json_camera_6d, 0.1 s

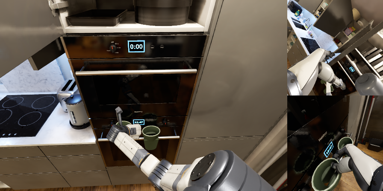R -72 189 789, -28 22 93, 96 0 29, 0, tips 15 39 124, 24 53 125, 6 55 125, -10 43 55, -22 42 50. L -227 47 -13, 50 -43 75, 86 29 -42, 96, tips 15 12 123, 21 -106 124, 4 -106 125, -13 -107 122, -28 -104 102. Camera 1707, 0 -80 -60
{"right": {"position": [-0.072, 0.189, 0.789], "rotation": [-0.060, -0.975, 0.214, 0.958, 0.003, 0.285], "gripper": 0.000, "thumb": [0.015, 0.039, 0.124], "index": [0.024, 0.053, 0.125], "middle": [0.006, 0.055, 0.125], "ring": [-0.010, 0.043, 0.055], "little": [-0.022, 0.042, 0.050]}, "left": {"position": [-0.227, 0.047, -0.013], "rotation": [0.033, -0.855, -0.518, 0.863, 0.286, -0.417], "gripper": 0.096, "thumb": [0.015, 0.012, 0.123], "index": [0.021, -0.106, 0.124], "middle": [0.004, -0.106, 0.125], "ring": [-0.013, -0.107, 0.122], "little": [-0.028, -0.104, 0.102]}}

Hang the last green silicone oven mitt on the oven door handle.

{"right": {"position": [-0.072, 0.213, 0.808], "rotation": [-0.059, -0.975, 0.212, 0.959, 0.004, 0.284], "gripper": 0.000, "thumb": [0.019, 0.059, 0.116], "index": [0.021, 0.044, 0.121], "middle": [0.005, 0.044, 0.119], "ring": [-0.011, 0.044, 0.055], "little": [-0.022, 0.042, 0.050]}, "left": {"position": [-0.227, 0.046, -0.012], "rotation": [0.033, -0.855, -0.518, 0.862, 0.286, -0.417], "gripper": 0.096, "thumb": [0.015, 0.012, 0.123], "index": [0.021, -0.106, 0.124], "middle": [0.004, -0.106, 0.125], "ring": [-0.013, -0.107, 0.122], "little": [-0.028, -0.104, 0.102]}}
